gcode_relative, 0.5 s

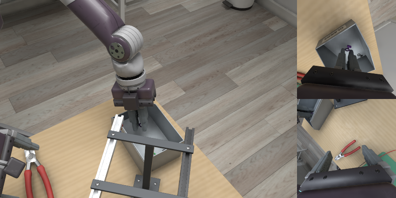R 495 -229 934, 21 35 -91, 28 -92 -29, 94. L 644 18 846, 25 -20 -95, 96 18 22, 13. Camera 784 -414 1481, -18 62 -76, 94 33 5

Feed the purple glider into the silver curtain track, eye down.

T1 G91 G1 X-0.3 Y-0.1 Z0.1
T2 G91 G1 X-15.7 Y-3.8 Z41.8 A29.9 B-21.6 C-43.5 S3.0
